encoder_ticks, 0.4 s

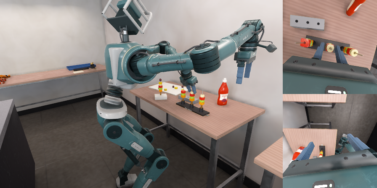R joints 109 64 -92 85 97 -106 82, 468 -408 306, 0 0 -100, -87 -50 0, 110. L joints 97 2 -108 97 -109 81 114, 449 -42 131, 41 11 -91, 26 -97 0, 36. Torso joints 306. Base. Camera -161 -979 518, 24 91 -34, 96 -28 -6
3291,2778,1006,3021,3157,839,2986,110,3154,2071,823,3150,812,2972,3342,36,306,0,0,2048

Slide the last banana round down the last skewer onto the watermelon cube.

3291,2778,1006,3021,3157,839,2987,110,3200,2095,867,3212,855,3017,3356,36,306,0,0,2048
